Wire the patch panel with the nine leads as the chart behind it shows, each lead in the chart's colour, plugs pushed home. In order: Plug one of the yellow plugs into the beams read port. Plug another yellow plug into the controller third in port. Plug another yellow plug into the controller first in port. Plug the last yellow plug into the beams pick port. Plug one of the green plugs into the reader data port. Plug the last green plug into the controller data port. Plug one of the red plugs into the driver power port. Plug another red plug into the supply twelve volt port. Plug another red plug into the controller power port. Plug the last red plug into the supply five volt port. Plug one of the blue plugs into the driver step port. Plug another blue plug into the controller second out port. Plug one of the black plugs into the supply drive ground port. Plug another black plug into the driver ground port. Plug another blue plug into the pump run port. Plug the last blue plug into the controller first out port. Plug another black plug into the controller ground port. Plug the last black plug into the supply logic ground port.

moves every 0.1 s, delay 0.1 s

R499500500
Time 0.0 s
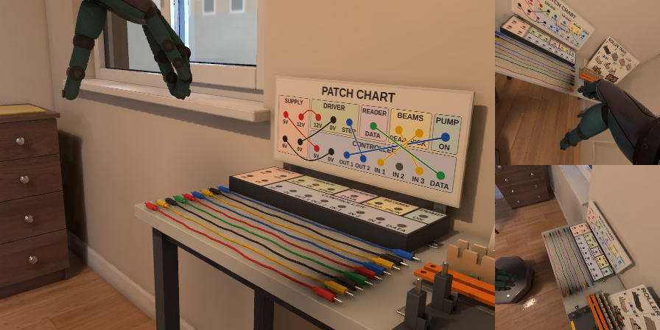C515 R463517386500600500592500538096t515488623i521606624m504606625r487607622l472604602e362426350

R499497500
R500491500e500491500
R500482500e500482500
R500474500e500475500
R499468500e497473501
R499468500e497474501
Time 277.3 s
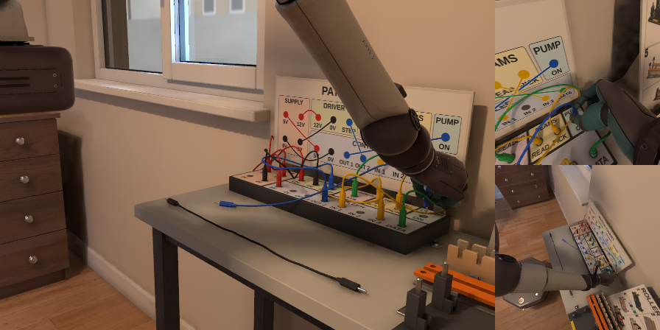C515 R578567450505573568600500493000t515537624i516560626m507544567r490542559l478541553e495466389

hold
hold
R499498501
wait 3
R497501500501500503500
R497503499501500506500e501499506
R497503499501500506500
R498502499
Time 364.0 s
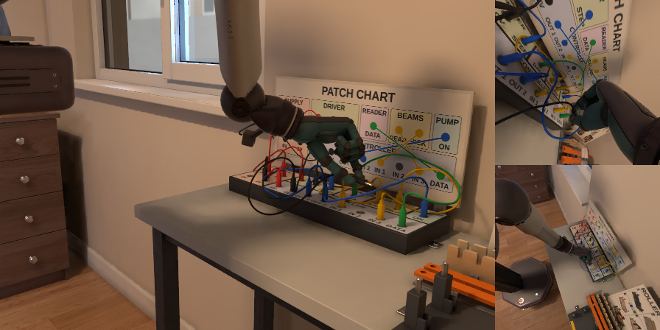C515 R545558451553576463579471554001t514535625i516557626m507544568r490541560l479540555e490444426

R486462525517509510500t501509498l500500499
R484467526517510509500
R484470527517511509500t501508498
R483475528517512508500
R482477529516512508500e487484499
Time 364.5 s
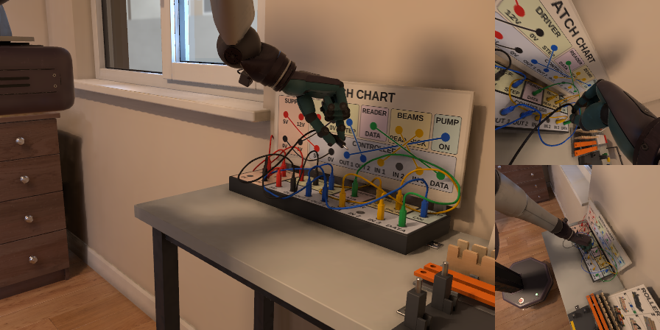C515 R537542465535591480591471531001t514535625i516558626m507544567r490542559l479540554e479425422

R481480530516513507500
R480482531516513507500
R480485532516514506500
R479488532516514505500
R478491531516514504500
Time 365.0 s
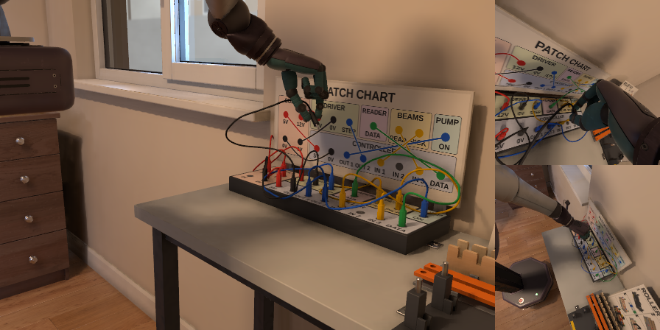C515 R528535478524597496597476507001t514535625i516558626m507544567r490542559l479540554e475422423

R478493531516514504500e502504509
R478496531516515503500
R477498531516515503500
R476501531516515502500
R476504530516515501500
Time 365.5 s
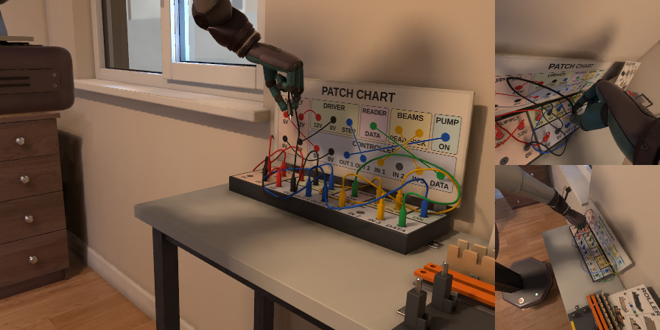C515 R518533493520597515596483480001t514535625i516558626m507544567r490542559l479540554e476423428

R477507528516516500500
R477509527516516499500
R478512525516515498500
R478516523516515497500e507526528
R479521521516514496500
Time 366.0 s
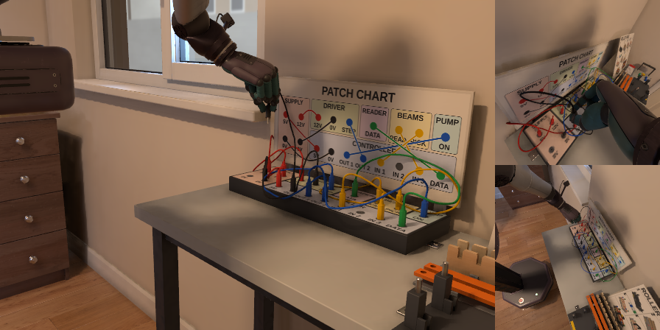C515 R507538508528589535587491452001t514535625i516558626m507544567r490542559l479540554e478432441

R480527519516514495500
R481535515516514494500
R483542512515513494500
R487548507513511495500
R491549504510508496500
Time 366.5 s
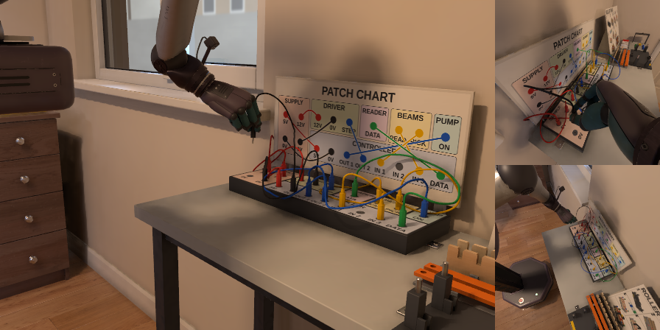C515 R501551515542578546576497435001t514535625i516558626m507544567r490542559l479540554e479445453

R495543500506504497500
R497534499503502498500
R499520498
hold
hold
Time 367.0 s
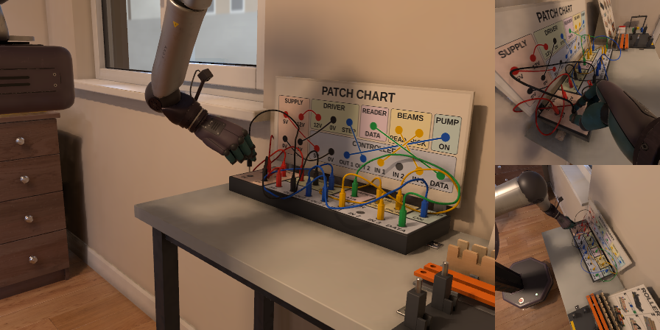C515 R499567516548573549572499431001t514535625i516558626m507544567r490542559l479540554e479462462

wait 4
R501499499
hold
hold
R500499498
hold
hold
R500501499500500501500
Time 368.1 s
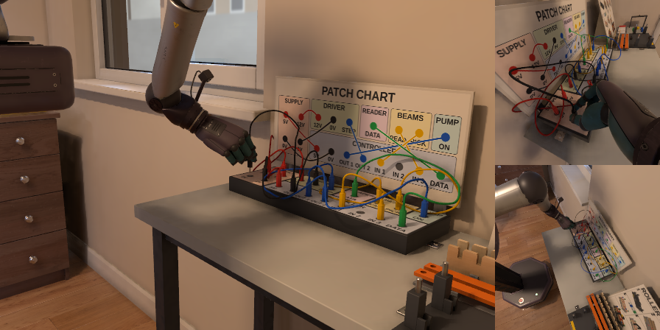C515 R499567515547573549572500431001t514535625i516558626m507544567r490542559l479540554e479462462

R500504499
R500504498
R500503498
R500503499t500508498
R500503499e502506499
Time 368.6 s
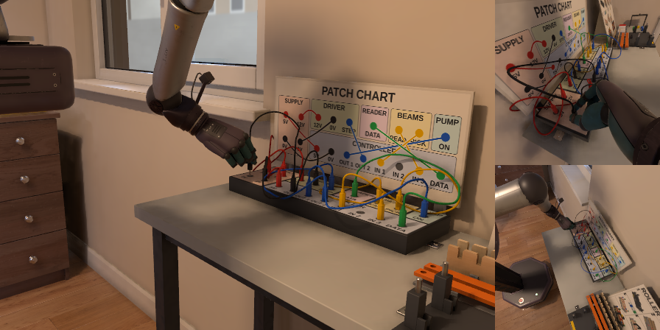C515 R499569515547574549572500431001t514535625i516558626m507544567r490542559l479540554e480463462

hold
R500501499
hold
R500500499499500500500
hold
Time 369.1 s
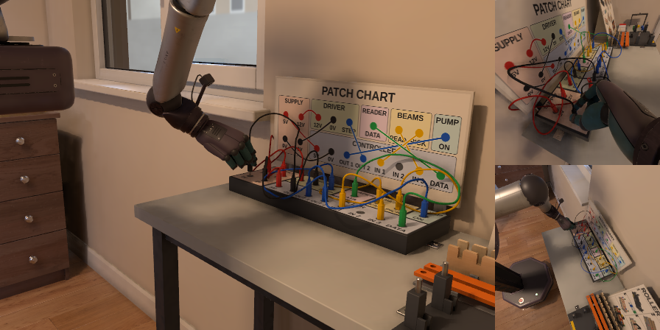C515 R499570515547574549572500431000t514535625i516558626m507544567r490542559l479540554e480464462

hold
R499500499t500510497i502491497
R499501500t501515495i503486495
R499504500t501519493i503482493m500501498r499501499l500501499
R499507500r499501498l500501498
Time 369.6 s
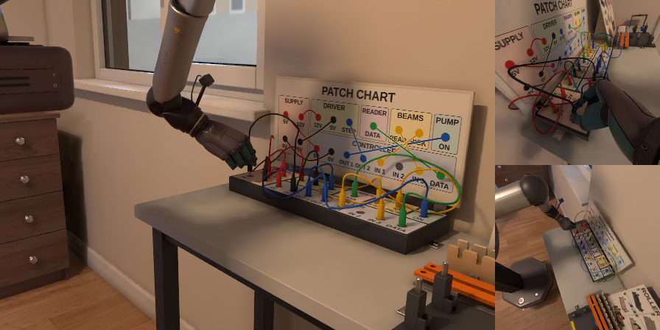C515 R499570516547574548572500431000t514536625i517557626m507544567r490542559l479540554e480464462

R498510499t502520492i503480492m500500497r500501498
R498511499t502523491i504477490m500500498r500501498
R498510499t502526489i503473488l500500499
R499510499t502528487i501470485
Rt503531485i505467482r500500499
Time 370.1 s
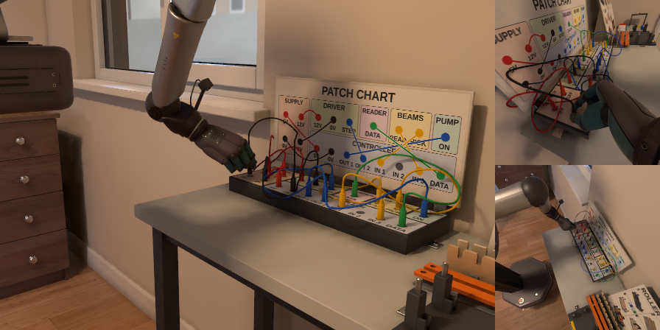C515 R499573516548574548572499430000t515538624i517558626m507545563r490543557l478541551e479467464

R498508500t504534483i507464480
Ri507464480
hold
Rt504533483m500500499
Rt503526489i505472487
R499502498t500509497i501490497m500501500
R501498497t500499500i500501500m500500501
R500496496t500497500i500503500
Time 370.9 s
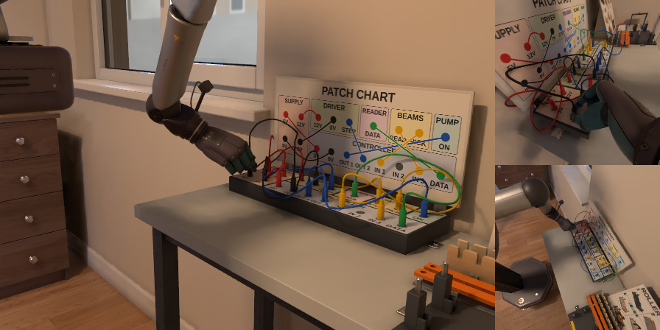C515 R499573516547574548572499431000t515537624i516558627m507545563r490543556l478541551e479468464

R499492496t500495500i500505500
R496485494t500494500i499505499m500499505r500498503l500499501
R494480492t500496500i499503499m500500504r500498506l501498505
R494484493i499500499m500500503r500499504l500499504
Rm500498504r500500502l500499503
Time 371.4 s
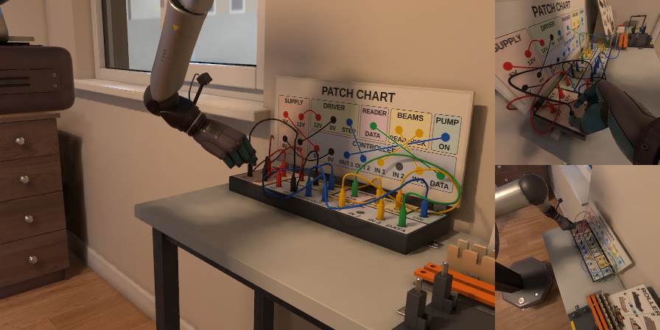C515 R498568514547574548572499431009t515530625i515564626m507544567r490541560l478540554e480463462

R499497498t500501500m500498505r500500502l500500502
hold
Rr500500502l501500502
R500497499t500494500i500506500m499501502r500500502
R499486498t500488500i500511500r500500502l501500502
R497471496500500501500r500500502
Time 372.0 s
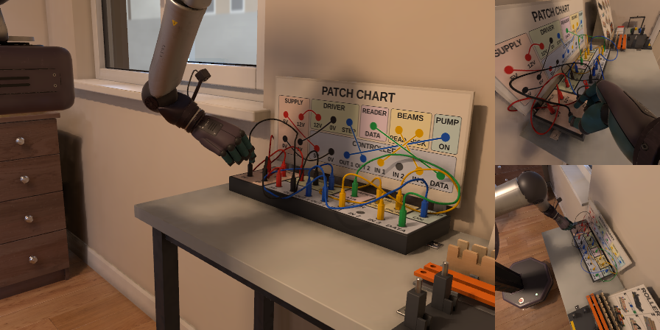C515 R497567513547574548572499431009t515530625i515564625m507543573r490541563l479539558e480461461

R491457490499499503500
R483451483497499504500r500499501l500500501e498456477
R474453474r500499501e496458477
R466460468
R460467465501500499500
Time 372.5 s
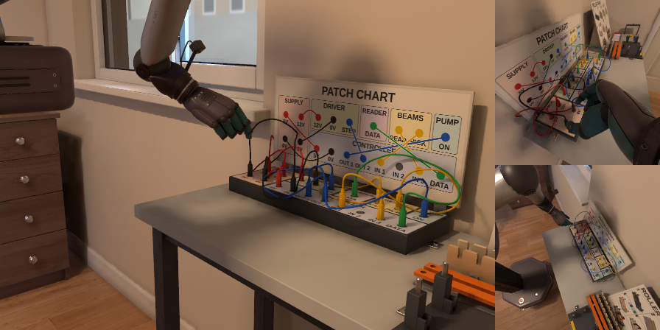C515 R492550508544577547573501431025t515519624i515574625m506543574r490540566l479539560e479446454

R458470465502500498500
R461472468502501497500
R467475473502501497500
R479483483e494491499
hold
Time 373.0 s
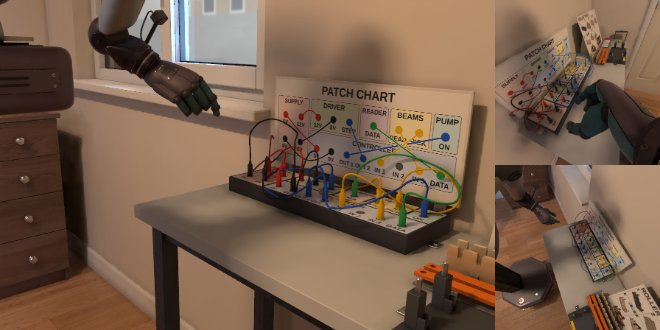C515 R474535493546574548572500431025t515519624i515574625m506543574r490540566l479539560e473433451

hold
hold
hold
hold
hold
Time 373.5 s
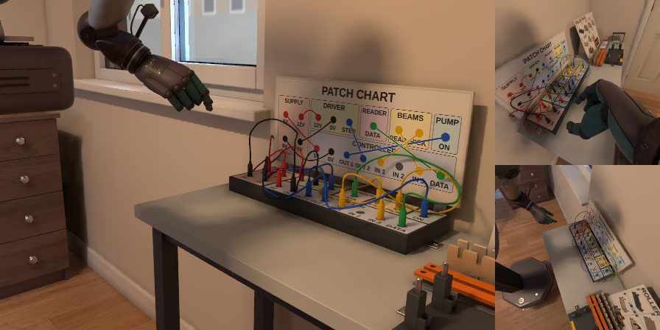C515 R473534492547574548572500431025t515519624i515574625m506543574r490540566l479539560e474433450

hold
hold
hold
hold
hold
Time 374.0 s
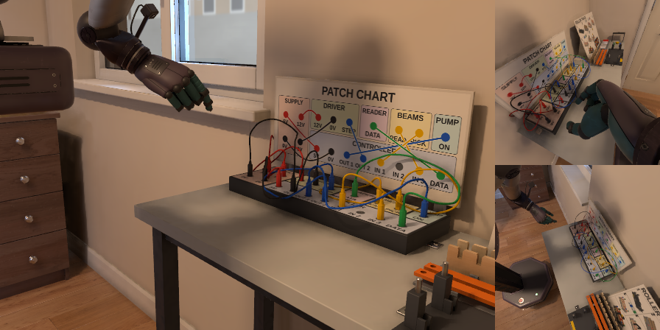C515 R473534492547574548572500431025t515519624i515574625m506543574r490540566l479539560e473433450

done
